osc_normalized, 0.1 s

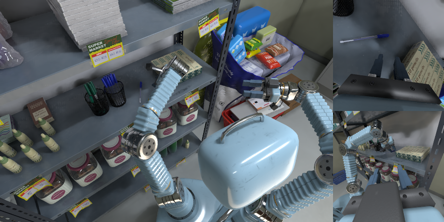R 439 -66 1013, 3 100 -8, 100 -3 3, 50. L 491 333 948, 41 50 -76, 91 -25 32, 32. Camera -208 144 1620, 61 13 -78, 17 -98 -3

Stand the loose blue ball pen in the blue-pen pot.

[0.000, 0.000, 0.000, 0.000, 0.000, 0.000, -0.06, 0.037, 0.015, -0.005, 0.043, 0.076, -0.148, 0.32]
